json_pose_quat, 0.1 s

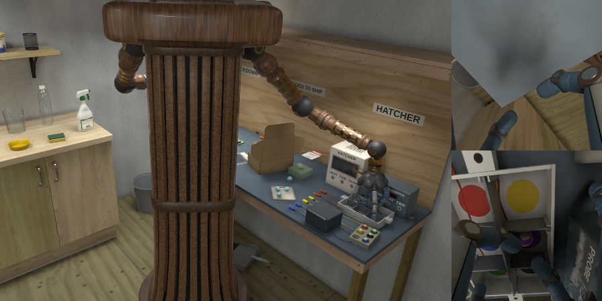R -95 -834 877, -9 -4 -100, -25 -97 6, 26, tips 0 -23 163, 119 0 175, 1 22 163, -117 1 176. L 729 88 1019, 0 -1 -100, -67 -74 1, 46, tips 0 32 163, 144 0 159, 0 -33 163, -146 0 157. Base. Camera -1605 -21 1858, 91 -7 -42, -6 -100 3
{"right": {"position": [-0.095, -0.834, 0.877], "rotation": [0.026, 0.991, -0.127, -0.042], "gripper": 0.026, "thumb": [0.000, -0.023, 0.163], "index": [0.119, 0.000, 0.175], "middle": [0.001, 0.022, 0.163], "ring": [-0.117, 0.001, 0.176]}, "left": {"position": [0.729, 0.088, 1.019], "rotation": [0.003, 0.933, -0.359, 0.000], "gripper": 0.046, "thumb": [0.000, 0.032, 0.163], "index": [0.144, 0.000, 0.159], "middle": [0.000, -0.033, 0.163], "ring": [-0.146, 0.000, 0.157]}, "base": [0.000, 0.000, 0.000]}

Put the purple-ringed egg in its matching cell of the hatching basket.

{"right": {"position": [-0.095, -0.833, 0.879], "rotation": [0.028, 0.990, -0.128, -0.043], "gripper": 0.028, "thumb": [0.000, -0.025, 0.164], "index": [0.123, 0.000, 0.173], "middle": [0.001, 0.024, 0.163], "ring": [-0.126, -0.001, 0.172]}, "left": {"rotation": [0.004, 0.933, -0.359, 0.000], "thumb": [0.000, 0.033, 0.163], "index": [0.147, 0.000, 0.156], "ring": [-0.146, 0.000, 0.158]}}
